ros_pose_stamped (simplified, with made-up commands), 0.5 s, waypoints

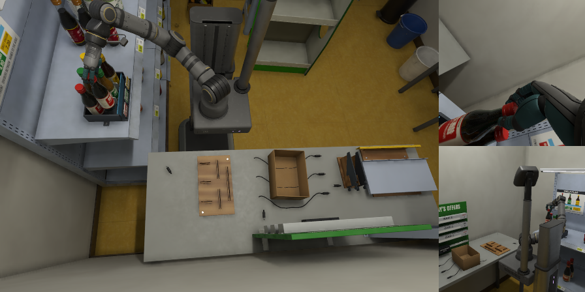R 120 -449 374, 25 -33 -91, 93 -17 32, 23, tips 14 20 106, 18 55 106, 3 56 107. Base. Camera 650 -109 1098, -34 11 -93, 7 99 9
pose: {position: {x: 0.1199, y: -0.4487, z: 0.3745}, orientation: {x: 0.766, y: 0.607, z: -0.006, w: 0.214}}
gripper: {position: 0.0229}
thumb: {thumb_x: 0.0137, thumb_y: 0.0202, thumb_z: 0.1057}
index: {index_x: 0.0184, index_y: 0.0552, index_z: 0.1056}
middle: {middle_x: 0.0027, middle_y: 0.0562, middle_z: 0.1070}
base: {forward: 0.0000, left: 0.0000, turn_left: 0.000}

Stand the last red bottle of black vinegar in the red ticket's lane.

pose: {position: {x: 0.1197, y: -0.4481, z: 0.3282}, orientation: {x: 0.767, y: 0.606, z: -0.005, w: 0.213}}
gripper: {position: 0.0080}
thumb: {thumb_x: 0.0141, thumb_y: 0.0397, thumb_z: 0.1006}
index: {index_x: 0.0175, index_y: 0.0444, index_z: 0.1021}
middle: {middle_x: 0.0033, middle_y: 0.0473, middle_z: 0.1040}
